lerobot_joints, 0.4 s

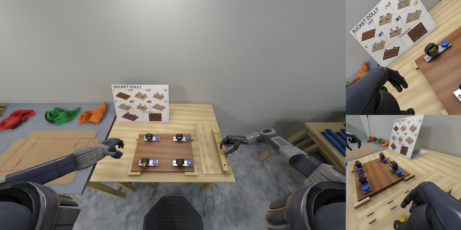R joints 65 61 -107 43 137 -79 -62, 415 -315 86, -45 54 -71, 77 64 0, 16, tips 15 25 125, 15 68 125, 7 43 74, -10 40 66, -21 39 59. L joints 87 81 -130 118 19 -39 70, 381 301 138, 0 0 -100, -100 0 0, 42, tips 15 -18 124, 24 -75 125, 6 -76 125, -10 -40 66, -21 -40 59. Torso joints 698. Base. Head 0 49. Camera 111 0 756, 66 0 -75, 0 -100 0
{"right_j1.pos": 65.5, "right_j2.pos": 61.0, "right_j3.pos": -106.7, "right_j4.pos": 43.0, "right_j5.pos": 136.7, "right_j6.pos": -78.6, "right_j7.pos": -62.2, "right_grip.pos": 16, "right_thumb_x.pos": 14.9, "right_thumb_y.pos": 25.0, "right_thumb_z.pos": 124.7, "right_index_x.pos": 14.9, "right_index_y.pos": 68.0, "right_index_z.pos": 125.5, "right_middle_x.pos": 6.5, "right_middle_y.pos": 43.5, "right_middle_z.pos": 74.1, "right_ring_x.pos": -9.6, "right_ring_y.pos": 40.5, "right_ring_z.pos": 66.0, "right_little_x.pos": -21.3, "right_little_y.pos": 39.2, "right_little_z.pos": 59.3, "left_j1.pos": 87.1, "left_j2.pos": 80.9, "left_j3.pos": -130.5, "left_j4.pos": 118.0, "left_j5.pos": 18.9, "left_j6.pos": -38.6, "left_j7.pos": 70.2, "left_grip.pos": 44, "left_thumb_x.pos": 15.5, "left_thumb_y.pos": -18.3, "left_thumb_z.pos": 124.1, "left_index_x.pos": 24.2, "left_index_y.pos": -75.1, "left_index_z.pos": 125.1, "left_middle_x.pos": 6.0, "left_middle_y.pos": -75.7, "left_middle_z.pos": 124.8, "left_ring_x.pos": -10.1, "left_ring_y.pos": -39.8, "left_ring_z.pos": 66.2, "left_little_x.pos": -21.2, "left_little_y.pos": -39.5, "left_little_z.pos": 59.2, "t1.pos": 697.8, "forward.pos": 0.0, "left.pos": 0.0, "turn_left.pos": 0.0, "pan.pos": 0.1, "tilt.pos": 48.7}

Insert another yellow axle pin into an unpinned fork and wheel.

{"right_j1.pos": 63.9, "right_j2.pos": 58.9, "right_j3.pos": -105.9, "right_j4.pos": 39.5, "right_j5.pos": 136.3, "right_j6.pos": -78.7, "right_j7.pos": -64.0, "right_grip.pos": 16, "right_thumb_x.pos": 14.9, "right_thumb_y.pos": 25.0, "right_thumb_z.pos": 124.7, "right_index_x.pos": 14.5, "right_index_y.pos": 68.5, "right_index_z.pos": 125.4, "right_middle_x.pos": 5.7, "right_middle_y.pos": 43.7, "right_middle_z.pos": 74.8, "right_ring_x.pos": -9.6, "right_ring_y.pos": 40.5, "right_ring_z.pos": 66.1, "right_little_x.pos": -21.0, "right_little_y.pos": 39.3, "right_little_z.pos": 59.2, "left_j1.pos": 87.1, "left_j2.pos": 80.9, "left_j3.pos": -130.4, "left_j4.pos": 118.0, "left_j5.pos": 19.0, "left_j6.pos": -38.6, "left_j7.pos": 70.2, "left_grip.pos": 44, "left_thumb_x.pos": 15.3, "left_thumb_y.pos": -18.2, "left_thumb_z.pos": 124.1, "left_index_x.pos": 24.2, "left_index_y.pos": -74.9, "left_index_z.pos": 125.1, "left_middle_x.pos": 6.0, "left_middle_y.pos": -75.6, "left_middle_z.pos": 124.8, "left_ring_x.pos": -10.1, "left_ring_y.pos": -39.9, "left_ring_z.pos": 65.6, "left_little_x.pos": -20.9, "left_little_y.pos": -39.5, "left_little_z.pos": 59.2, "t1.pos": 697.8, "forward.pos": 0.2, "left.pos": 0.0, "turn_left.pos": 0.0, "pan.pos": 0.0, "tilt.pos": 48.6}
